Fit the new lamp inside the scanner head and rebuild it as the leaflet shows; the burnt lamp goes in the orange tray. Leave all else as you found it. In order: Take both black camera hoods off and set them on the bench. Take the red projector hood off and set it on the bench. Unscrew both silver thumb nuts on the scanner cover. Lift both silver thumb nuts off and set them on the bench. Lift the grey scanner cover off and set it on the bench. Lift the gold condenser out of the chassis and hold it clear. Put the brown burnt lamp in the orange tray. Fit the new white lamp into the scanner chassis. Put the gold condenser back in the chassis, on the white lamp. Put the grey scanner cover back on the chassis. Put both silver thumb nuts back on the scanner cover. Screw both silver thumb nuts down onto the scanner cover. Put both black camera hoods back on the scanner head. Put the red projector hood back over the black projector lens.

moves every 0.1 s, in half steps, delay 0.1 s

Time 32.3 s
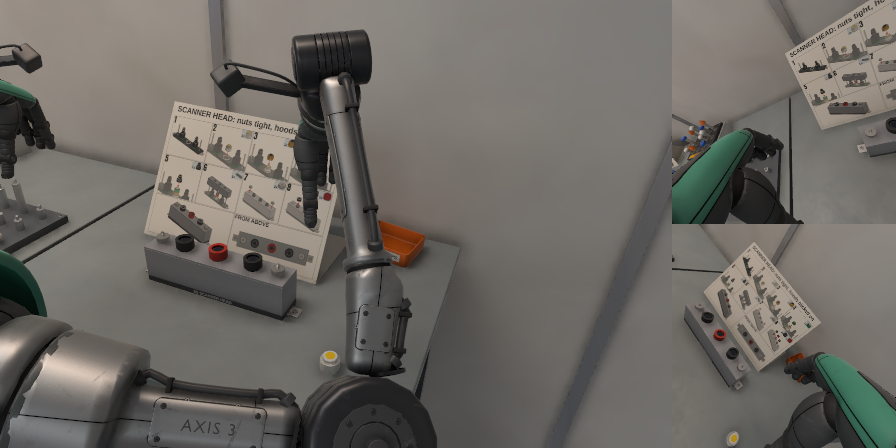C530 R497571396500600500499500600096t515488623i521606624m504606625r487607622l472604602e510581312 L386578433500600500502500400096t515512623i521394624m504394625r487393622l472396602e309556381

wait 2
Li501500500r500511501l500502501
Li502500500m501500500r500542494l502524507
Li502500500m502500500r502563467l506554496
Lr503549448l507560468
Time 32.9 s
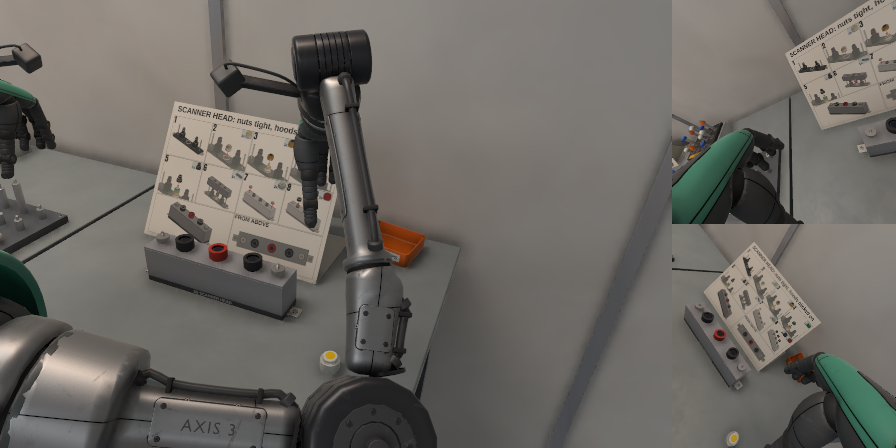C530 R497571396500600500499500600096t515488623i521606624m504606625r487607622l472604602e510581312 L386578433500600500502500400096t515512623i523395624m505394625r488440612l475425609e309556381

Lr502521458l505537455
Ll501510466
hold
Lr500500498l500498495
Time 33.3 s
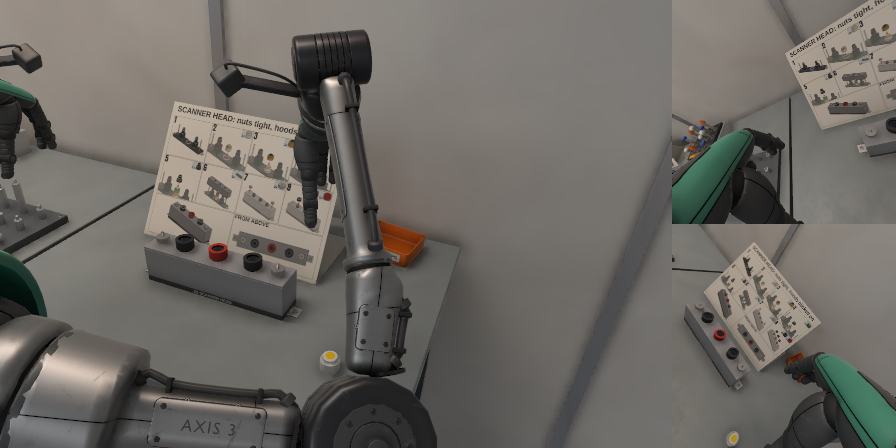C530 R497571396500600500499500600096t515488623i521606624m504606625r487607622l472604602e510581312 L386578433500600500502500400096t515512623i523394624m506394625r490461570l478462563e309556381

Lr500500498l500499497
Ri501500500r500489501l500498501 Lr500500498l501500498
Ri502500500m501500500r500458494l502476507 Lr500500498
Rm502500500r502437467l506446496
Rm502500500r503451448l507440468
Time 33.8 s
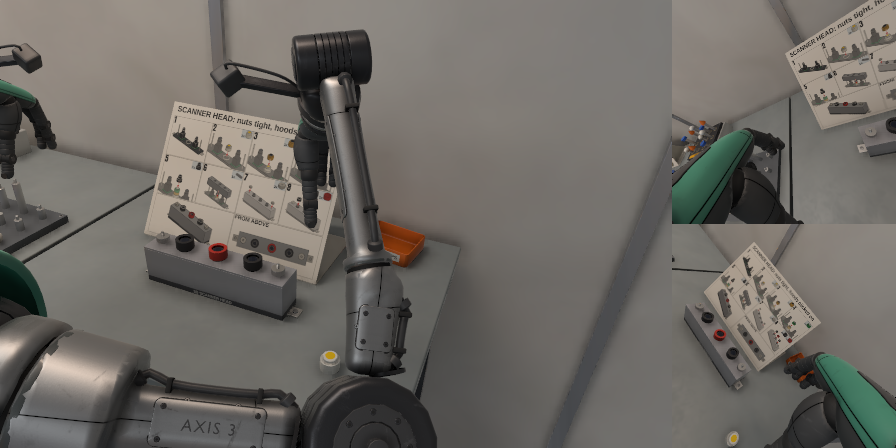C530 R497571396500600500499500600096t515488623i522605624m504606625r487588622l472597606e510581312 L386578433500600500502500400096t515512623i523394624m506394625r490461568l479461560e309556381

Ri501500500r502479458l505464455 Lr500499499
Rl501490466
hold
Rr500500498l500502495
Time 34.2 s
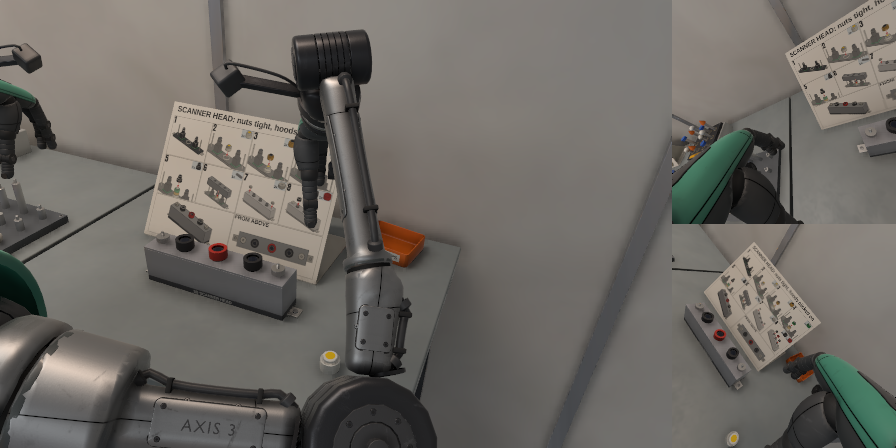C530 R497571396500600500499500600096t515488623i524605624m506606625r490539570l478538564e510581312 L386578433500600500502500400096t515512623i523394624m506394625r490460567l479461560e309556381

Rr500500498l500501497 B502498495
Rr500500498l501500498 B509494484
Rr500500498 B518489468
R506504506 B525483452
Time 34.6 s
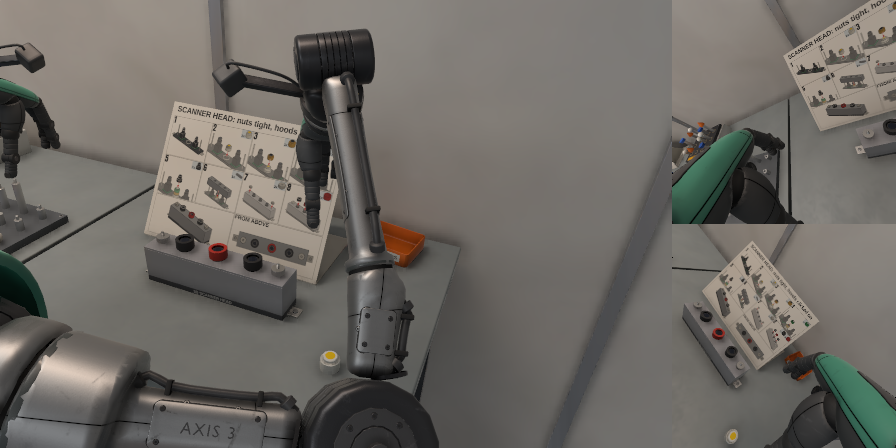C530 R501570394500600501502499600096t515488623i524605624m506606625r490539568l479539560e513581310 L390578434500600501499501400096t515512623i523394624m506394625r490460567l479461560e314556388

B531478440
Rr500501499 B535475433
B536475430
B535475432
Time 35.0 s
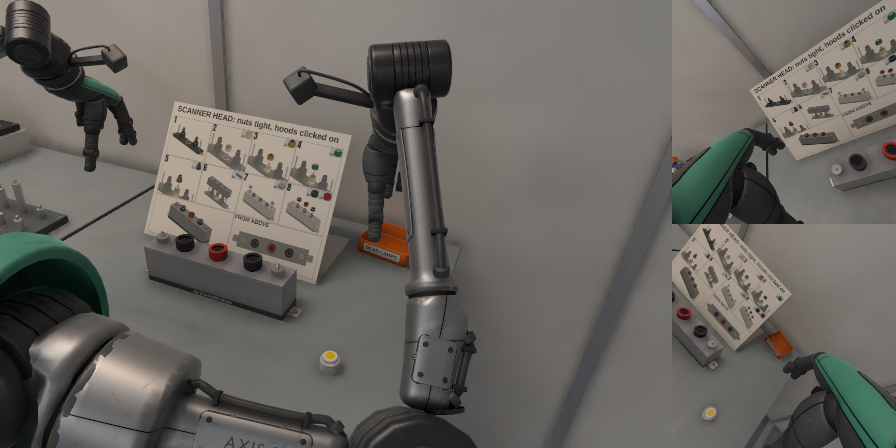C530 R526571387500600500519500598096t515488623i524605624m506606625r490540567l479539560e523581299 L424579445500600500482500402096t515512623i523394624m506394625r490460567l479461560e342556412

B532477438
B527481448
B519487462
B511493479
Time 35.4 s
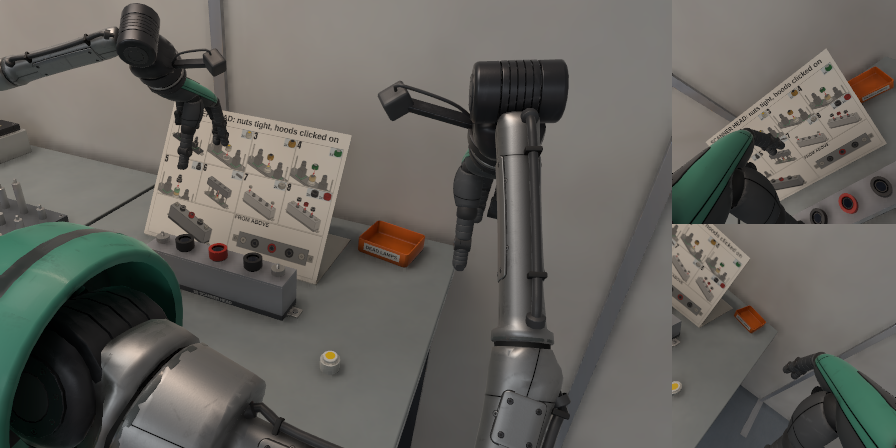C530 R548571374500600500535500594096t515488623i524605624m506606625r490540567l479539560e529581289 L456579448499600500466500406096t515512623i523394624m506394625r490460567l479461560e367556428

hold
hold
hold
hold
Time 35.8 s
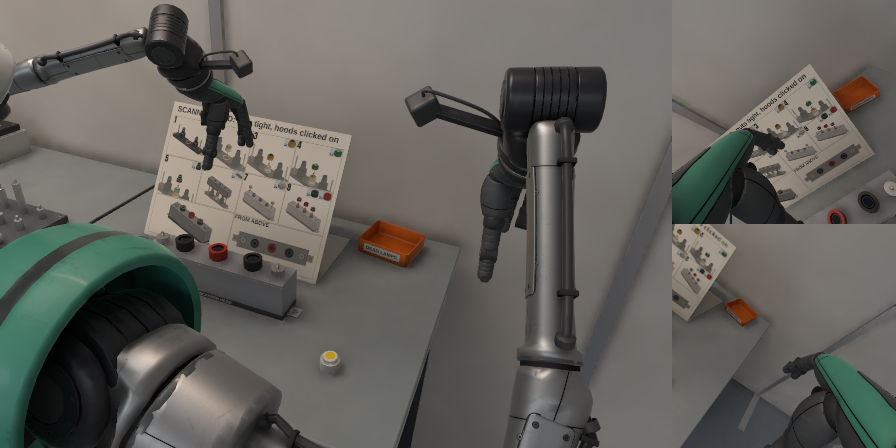C530 R549571371500600501537499593096t515488623i524605624m506606625r490540567l479539560e530581288 L460578448500600500464500407096t515512623i523394624m506394625r490460567l479461560e369556429

hold
hold
hold
hold
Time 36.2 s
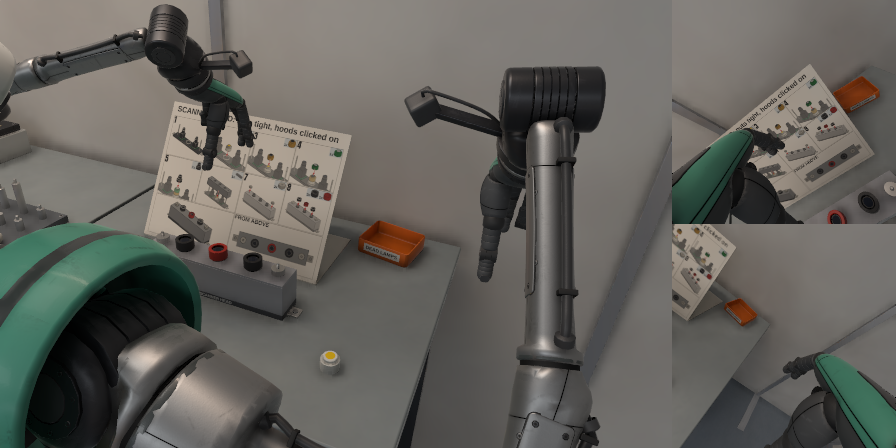C530 R550571372500600500537500593096t515488623i524605624m506606625r490540567l479539560e530581288 L460579448500600500464500407096t515512623i523394624m506394625r490460567l479461560e369556429

E510502
E536505
E569510
E598514
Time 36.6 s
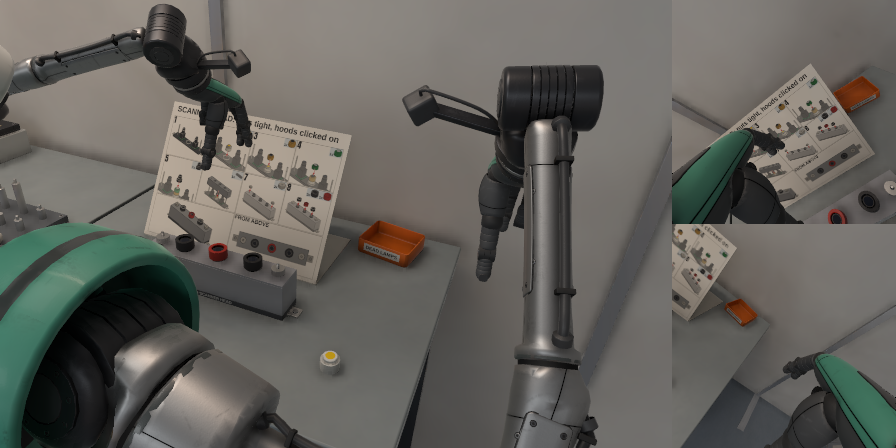C530 R550571372500600500537500593096t515488623i524605624m506606625r490540567l479539560e530581288 L460578448500600500464500407096t515512623i523394624m506394625r490460567l479461560e369556429

E609516
E599515
E569511
hold
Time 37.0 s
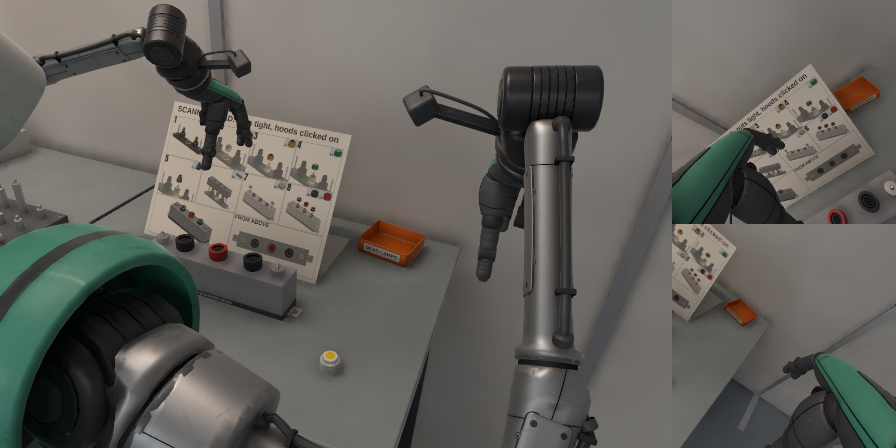C530 R550571372500600500537500593096t515488623i524605624m506606625r490540567l479539560e530581288 L460578448500600500464500407096t515512623i523394624m506394625r490460567l479461560e369556429

hold
hold
hold
hold
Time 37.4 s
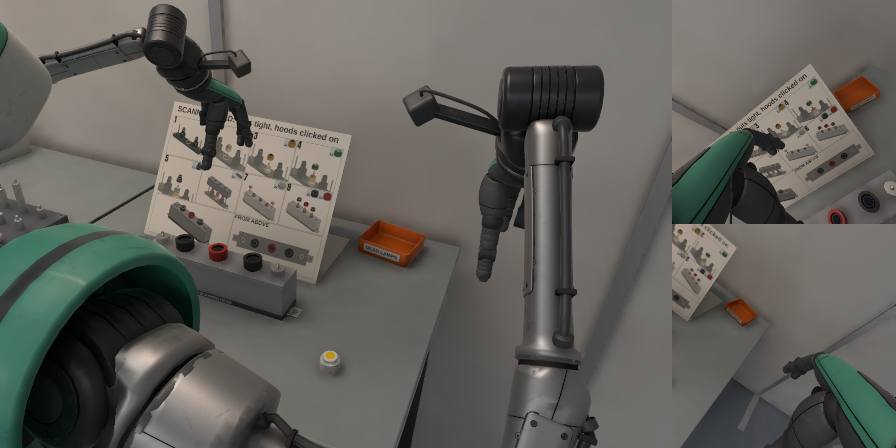C530 R550571372500600500537500593096t515488623i524605624m506606625r490540567l479539560e530581288 L460578448500600500464500407096t515512623i523394624m506394625r490460567l479461560e369556429

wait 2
R500500500
R499504503
R497510508501498502500
R494514513501498504500e500510506
R494520517501496504500e501516508
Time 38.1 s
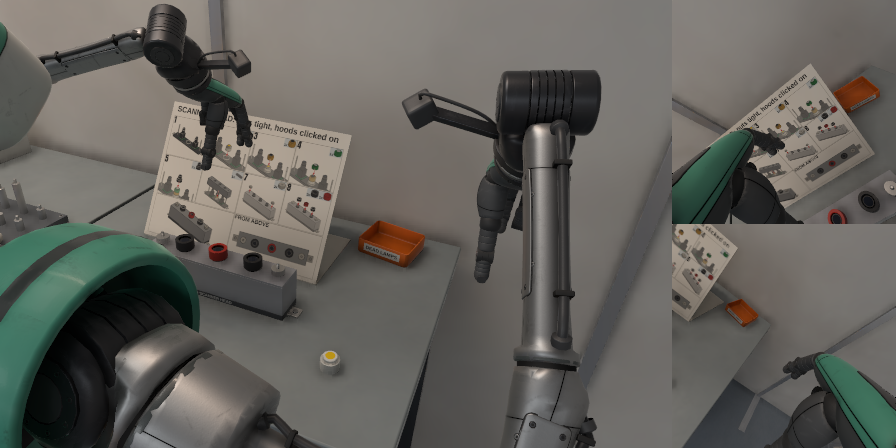C530 R549572373499600501536500593096t515488623i524605624m506606625r490540567l479539560e530581288 L460578448500600500464500407096t515512623i523394624m506394625r490460567l479461560e369556429

R492526523502496506500e501518513
R488532529500494506500e501520514
R482532535503492507500e501520519
R476538542503490507500e501528525
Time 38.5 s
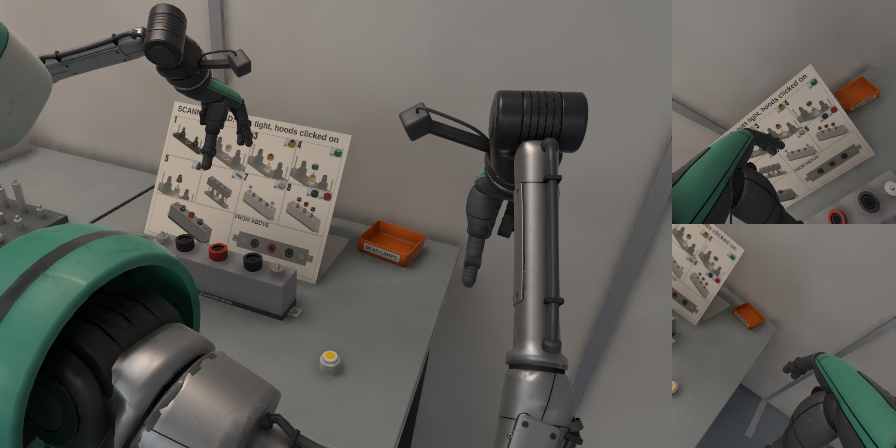C530 R547579379495600501533500595096t515488623i524605624m506606625r490540567l479539560e530585292 L460579448500600500464500407096t515512623i523394624m506394625r490460567l479461560e369556429

R470538549503488507500e502526527
R463540553503486507500e502526532
R455540559505484507500e501526534
R446538565505482507500e501526540
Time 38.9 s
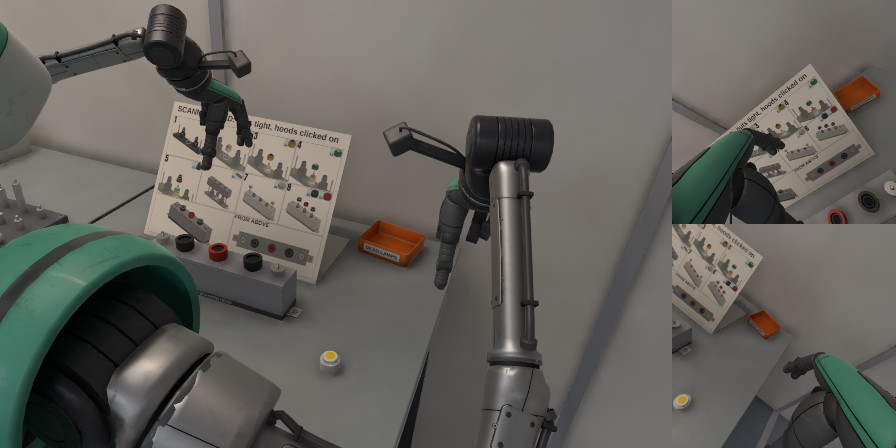C530 R541586388490599502525501597096t515488623i524605624m506606625r490540567l479539560e530589296 L460578448500600500464500407096t515512623i523394624m506394625r490460567l479461560e369556429

R437536568504480505500e503524546
R427532570504478505500e503522551
R420530571504478505500e502520553
R413524569505476502500e500514554
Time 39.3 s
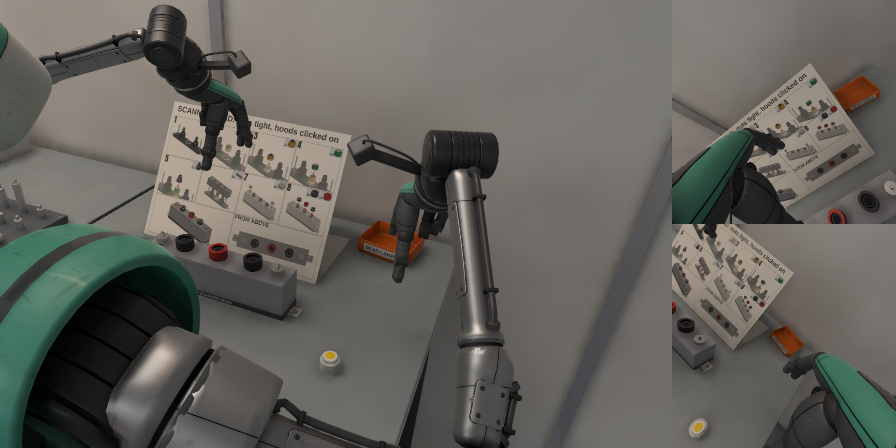C530 R526594403486599502509499600096t515488623i524605624m506606625r490540567l479539560e531594308 L460578448500600500464500407096t515512623i523394624m506394625r490460567l479461560e369556429

R409522564504474500500e501508556
R407518559506474498500e500502554
R408518554505474496500e500498554
R407516548504474494500e499492552
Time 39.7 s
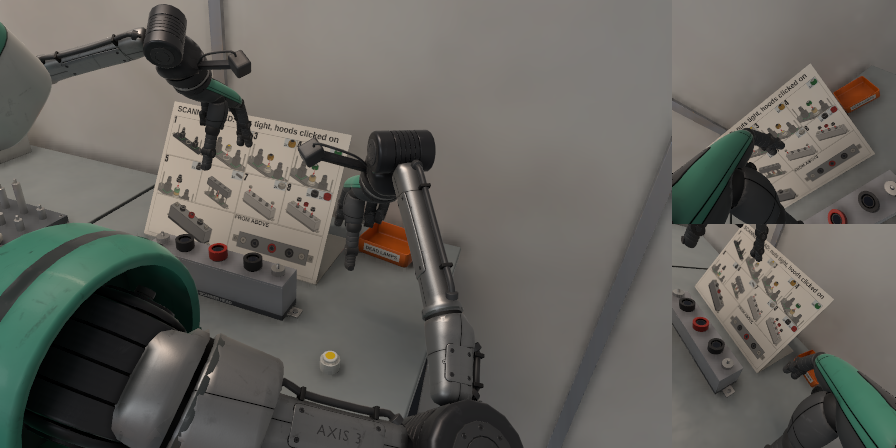C530 R510598414486599502493497600096t515488623i524605624m506606625r490540567l479539560e531595317 L460578448500600500464500407096t515512623i523394624m506394625r490460567l479461560e369556429

R410516540502476495500e500486549
R416514532501478493500e501484545
R424514526501480493500e499482541
R433512520503480492500e498482538
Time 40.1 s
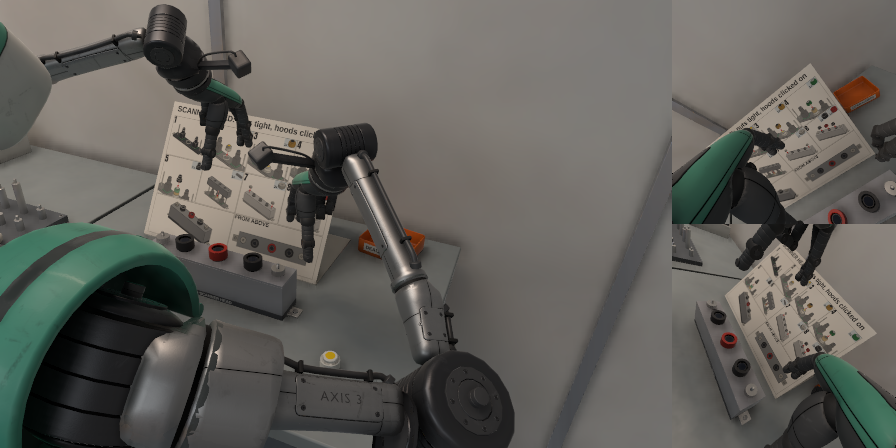C530 R491602423492600500475498597096t515488623i524605624m506606625r490540567l479539560e531591330 L460579448500600500464500407096t515512623i523394624m506394625r490460567l479461560e369556429

R443512514501482493500e499482530
R451512511501484491500e500482526
R460510507501488493500e498484522
R470508506500492496500e500486515
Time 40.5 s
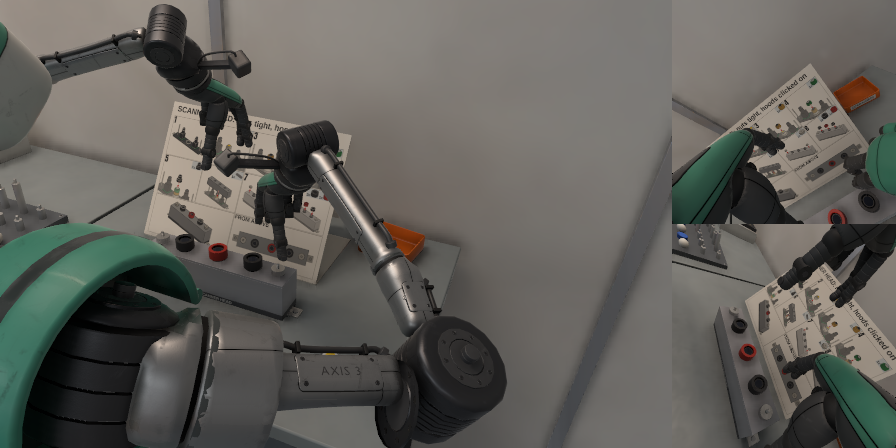C530 R481604425497600500465499594096t515488623i524605624m506606625r490540567l479539560e531588335 L460578448500600500464500407096t515512623i523394624m506394625r490460567l479461560e369556429

R479508502500494496500e500492511
R488502503e499494509
R494502500e499498503
R497500499500498500500
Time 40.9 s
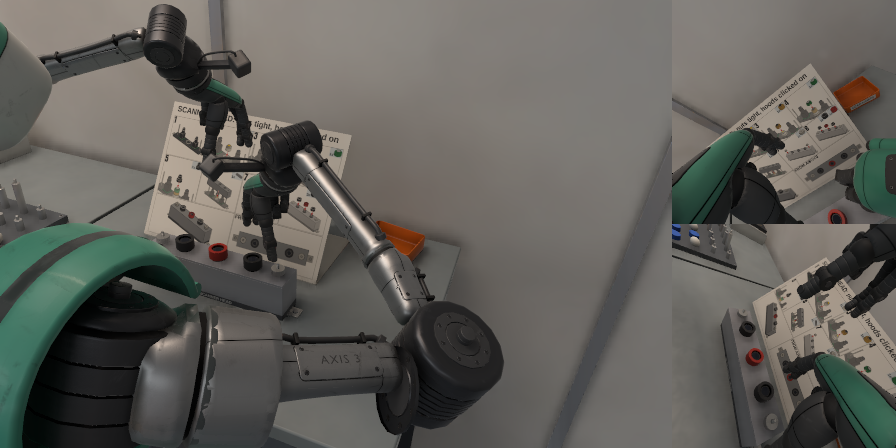C530 R478606426500600500461500592096t515488623i524605624m506606625r490540567l479539560e531586338 L460579448500600500464500407096t515512623i523394624m506394625r490460567l479461560e369556429

hold
R500500500500500500500
Rt500501500i500497501m500499500 Lt500499500i500503501m500501500
R493514516t500506501i500490501m500493500 L492516501500510500500t500494501i500510501m500507500
R480534536t500512501i500486501m500488500 L479536502500522500500t500488501i500514501m500512500
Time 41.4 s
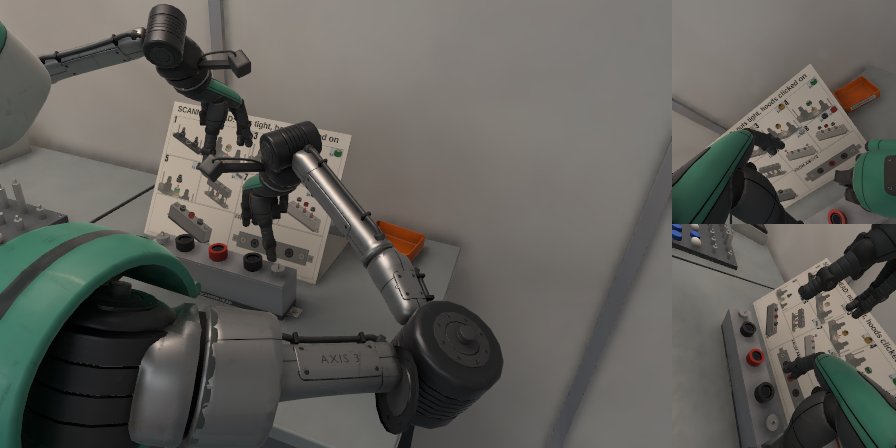C530 R477606426500600500461500592096t515489623i524603625m506606625r490540567l479539560e530587339 L460579448500600500463500407096t515512623i523396625m506395625r490460567l479461560e368556429

R471548550t500515501i500488500m500488500 L463560504500536500500t500486501i501512500m500512500
R468550554t500512500i500490500m500488500 L453576506499546498500t500489500i501511500m500512500
R476536537t500512500i500489500m500488500 L448586504499552498500t500490500i500511500m500512500
R489516515t500513500i500489500m500488500 L448588504500554500500t500488500i500511500m500512500
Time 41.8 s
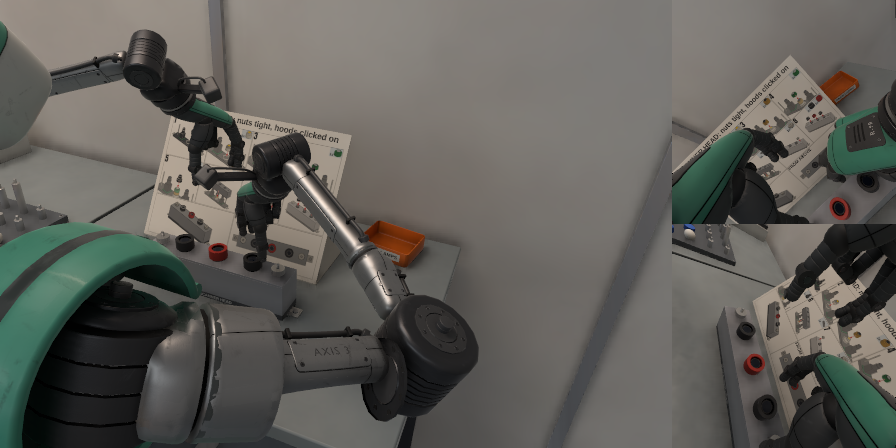C530 R473614435500600500461500592071t515504624i524588626m506592625r490540567l479539560e526590345 L454589449500600500444500417072t515497624i524412626m506409625r490460567l479461560e357564430

Rt500505500i500496500m500490500 L449586503500554500500t500489500i500504500m500510500e413544483
Rt500503500i500496500m500495500 L451586502500552500500t500496500i500504500m500505500
Rt500503500m500497500 L456576503499546498500t500497500m500503500
L463562504499538498500t500494499i500505499m500504499r500500499l500499499
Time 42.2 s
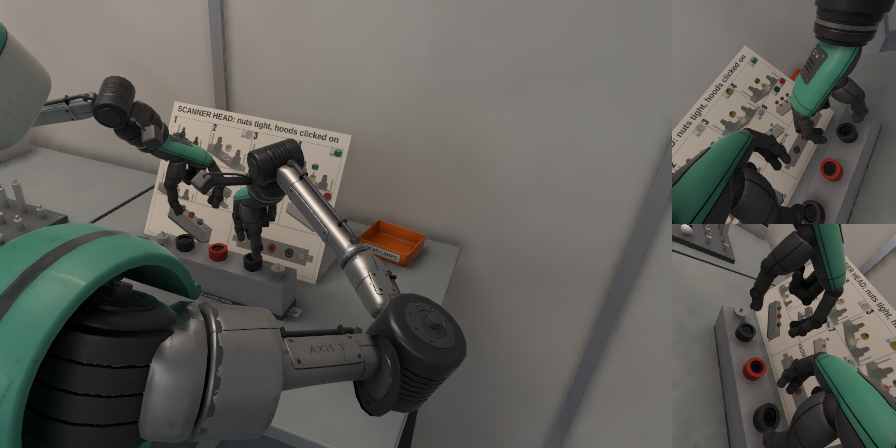C530 R472616437500600500461500592050t515514624i524578626m506578625r490540567l479539560e525592347 L442610449500600501415500448049t515485624i524422626m506422625r490460567l479461560e337576426

Rt500508499i500496499m500495499r500500499l500500499 L477538503500524500500t500501500i500501500m500501500l500499500
R500500500t500501500i500500499m501500500l500501500 L490516502t499500500
Ri500501500m500501500 L500502500500502500500t500501500
L500498500
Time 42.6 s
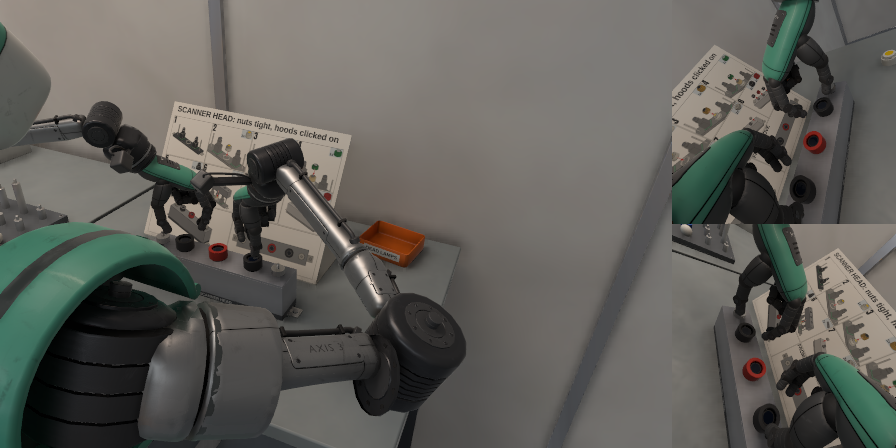C530 R472616437500600500461500592042t515519624i524576625m506576625r490540566l479539559e525592347 L438617450500600501408500461046t515484624i524424626m506423625r490460566l479460560e333578425

hold
R503504497l500499500 L497504497
R507512491t500501500i500499500m500499500 L496514495t500499500i500502500m500501500
R509526490t500505500i500495500m500495500 L497528493t500495500i500506500m500505500
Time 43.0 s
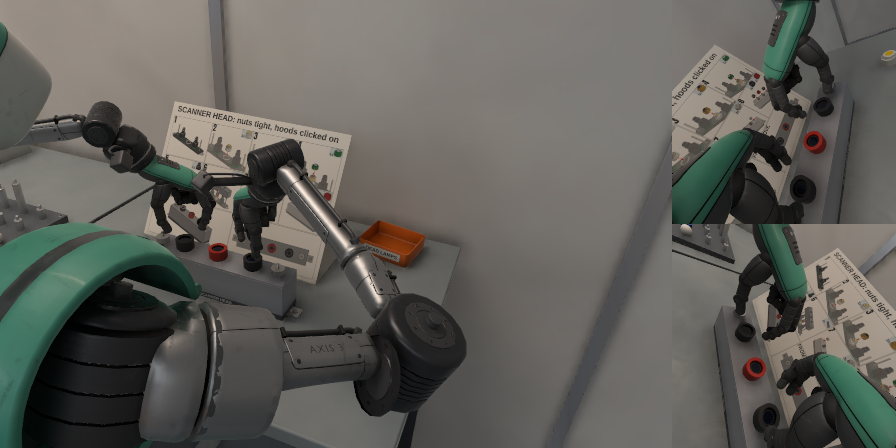C530 R472617437500600500461500592045t515517624i524577625m506577625r490540566l479539560e526592346 L438617450500600500408500461045t515483624i524424626m506423625r490460566l479460560e332579424

R504538494 L498538494498500501500
R501534497t500505500i500495500m500495500 L499532496t500496500i500506500m500505500
Rt500504500i500495500m500495500 L498516501t500496500i500506500m500505500
R500502500t500504500i500495500m500495500 Li500506500m500505500
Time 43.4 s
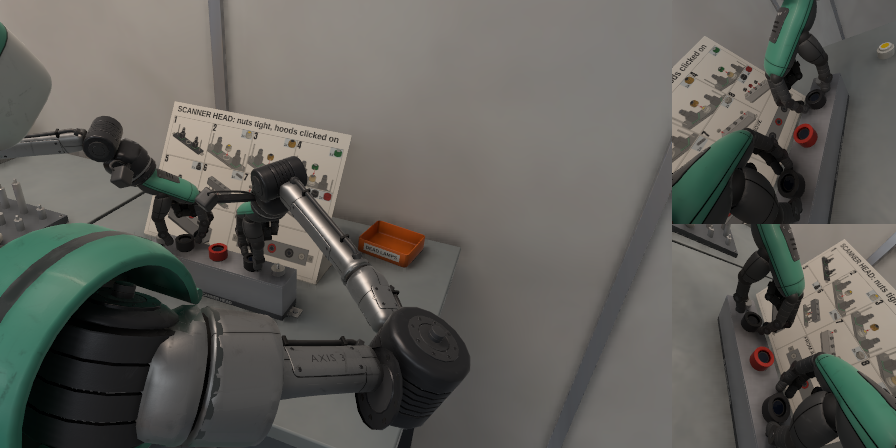C530 R473623435500600500461500592035t515522624i524572625m506572625r490540566l479539560e526594344 L438623449500600500408500461035t515479624i524430626m506428625r490460566l479460560e332581424

Rt500499500i500495500m500495500 Lt500497500i500501500m500505500
Rt500499500i500499500m500495500 Lt500496500m501500500
Rm500495500
Rm500498500 Lt501491498i499509498m500506498l500500499
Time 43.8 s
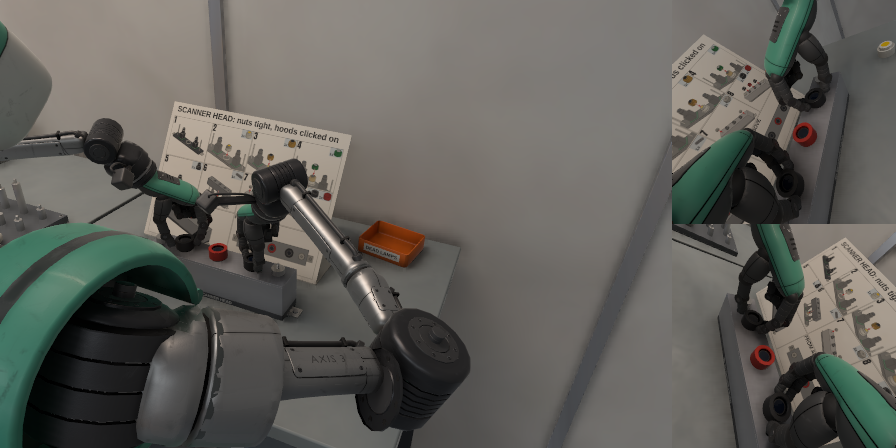C530 R473623436500600500461500592030t515522625i524568626m506566625r490540566l479539560e526594344 L438623449500600500408500461029t515476624i524432626m506432626r490460566l479460560e332581424

Rt501513498i499493499m500496498l500500499 Lt502477492i498517495m499515494r500500497l500500498
Rt502524494i499488497m500491496r500500497l501500497 Lt503469488i497521493m499519492l501500497
Rt501521494i499490497 Lt503471489i497518494m499516493r500500497
Rt502525492i498487496m500489495r500500497l501501497 Lt502474491i497516495m500513495r500500497l501499498
R500490500t502528490i498485495m499487494r500500497l501501497 L500490500r500500497l500500498
